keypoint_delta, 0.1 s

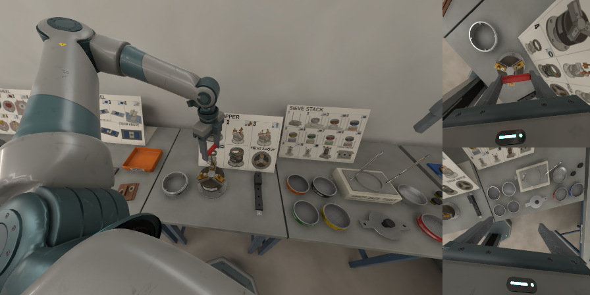R 517 209 233, 0 100 0, 87 0 -49, 128. L -43 461 420, 0 100 0, 54 0 84, 74. Base. Camera 682, 0 72 69, 100 0 0

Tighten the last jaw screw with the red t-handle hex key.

R500500500 L500504500523500464479500537 B500500500
